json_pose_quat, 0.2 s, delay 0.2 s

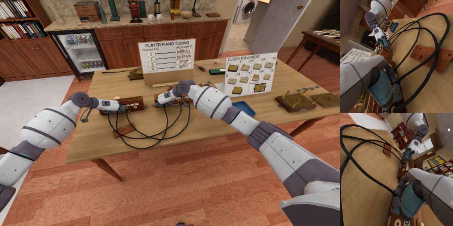R 777 -52 845, 40 7 -91, 0 100 8, 0, tips 26 44 134, 28 70 135, 9 55 78. L 758 263 844, 40 -4 -91, -10 99 -9, 0, tips 26 -43 134, 27 -70 135, 9 -56 79. Base. Head -8 50. Camera 149 -11 1502, 64 -9 -76, -14 -99 0
{"right": {"position": [0.777, -0.052, 0.845], "rotation": [0.205, 0.010, 0.978, 0.039], "gripper": 0.000, "thumb": [0.026, 0.044, 0.134], "index": [0.028, 0.070, 0.135], "middle": [0.009, 0.055, 0.078]}, "left": {"position": [0.758, 0.263, 0.844], "rotation": [0.204, -0.060, 0.977, -0.032], "gripper": 0.000, "thumb": [0.026, -0.043, 0.134], "index": [0.027, -0.070, 0.135], "middle": [0.009, -0.056, 0.079]}, "base": [0.000, 0.000, 0.000], "head": [-0.138, 0.873]}

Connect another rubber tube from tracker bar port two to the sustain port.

{"right": {"position": [0.785, -0.054, 0.844], "rotation": [0.215, -0.011, 0.973, -0.089], "thumb": [0.027, 0.064, 0.123], "index": [0.031, 0.051, 0.123]}, "left": {"position": [0.765, 0.268, 0.843], "rotation": [0.202, -0.035, 0.974, 0.096], "thumb": [0.028, -0.064, 0.123], "index": [0.032, -0.050, 0.123]}}
